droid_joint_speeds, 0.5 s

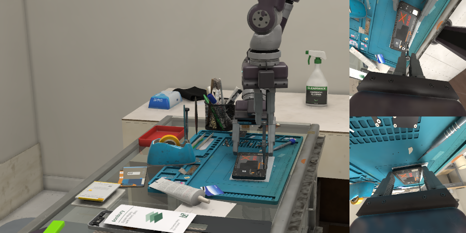R joints -20 43 57 60 76 37 -148, 402 74 25, -8 59 -80, -99 -14 0, 74. L joints -3 16 38 112 0 14 109, 356 176 135, 0 0 -100, -96 -29 0, 14. Torso joints 923. Base. Camera 121 1414 486, 33 -91 -26, -94 -33 -3

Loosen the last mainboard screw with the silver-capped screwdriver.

[0.00, 0.00, 0.00, 0.00, 0.00, 0.00, 0.00, 0.28, -0.01, -0.02, -0.01, 0.02, -0.02, 0.01, 0.86, 1.00, 0.000, 0.000, 0.000, 0.000]
